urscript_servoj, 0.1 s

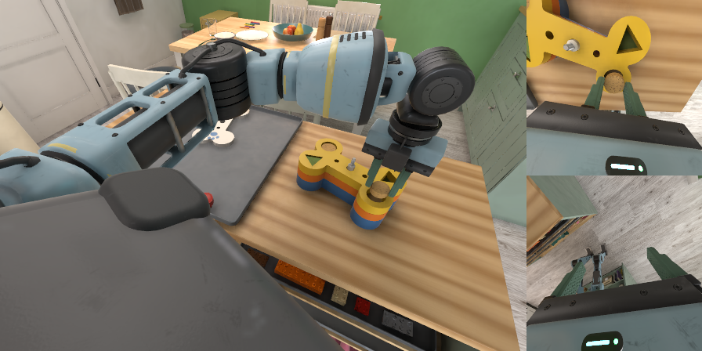R joints 16 132 13 119 129 -73 31, 383 -360 230, 1 0 -100, 0 -100 0, 110. L joints 114 27 -85 87 91 -94 70, 544 121 112, 0 -1 -100, 17 -99 1, 35. Torso joints 434. Base. Head 46 46. Camera 155 57 466, 49 50 -72, 72 -70 0
servoj([0.2845, 2.3057, 0.2219, 2.0843, 2.2444, -1.2660, 0.5422]) # right
rq_move(0) # right
servoj([1.9930, 0.4633, -1.4915, 1.5136, 1.5807, -1.6491, 1.2220]) # left
rq_move(175) # left
set_torso([0.434])
set_base([0.000, 0.000, 0.0000])
set_head([0.7975, 0.8008])

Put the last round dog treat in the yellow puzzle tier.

servoj([1.9850, 0.4652, -1.4979, 1.5234, 1.5664, -1.6414, 1.2286]) # left
rq_move(179) # left
